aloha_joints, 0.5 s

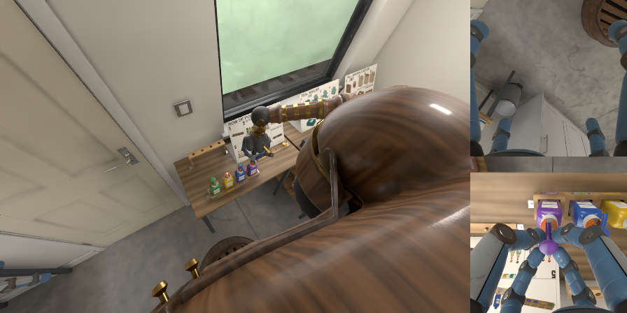R joints 86 85 -115 131 70 -75 8, 440 -410 1020, 0 0 -100, 76 65 0, 22, tips 0 -20 179, 20 0 179, 0 22 178, -22 1 178. L joints -75 -66 103 137 82 -116 117, 366 515 1193, 0 0 -100, 0 -100 0, 195, tips 0 110 179, 110 0 179, 0 -110 179, -110 0 179. Torso joints 499. Base. Head -35 55. Camera 93 -40 1732, 47 -33 -82, -57 -82 0
[-1.307, -1.154, 1.791, 2.390, 1.427, -2.017, 2.047, 1.00, 0.000, 0.110, 0.179, 0.110, 0.000, 0.179, 0.000, -0.110, 0.179, -0.110, 0.000, 0.179, 1.504, 1.491, -1.999, 2.290, 1.217, -1.308, 0.142, 0.11, 0.000, -0.020, 0.179, 0.020, 0.000, 0.179, 0.000, 0.022, 0.178, -0.022, 0.001, 0.178, 0.499, 0.000, 0.000, 0.000, -0.607, 0.963]

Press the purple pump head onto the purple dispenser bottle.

[-1.306, -1.154, 1.792, 2.391, 1.428, -2.016, 2.047, 1.00, 0.000, 0.110, 0.179, 0.110, 0.000, 0.179, 0.000, -0.110, 0.179, -0.110, 0.000, 0.179, 1.502, 1.487, -2.002, 2.291, 1.216, -1.308, 0.147, 0.04, 0.000, -0.011, 0.174, 0.006, -0.001, 0.172, 0.000, 0.010, 0.172, -0.012, 0.000, 0.173, 0.499, 0.000, 0.000, 0.000, -0.607, 0.963]
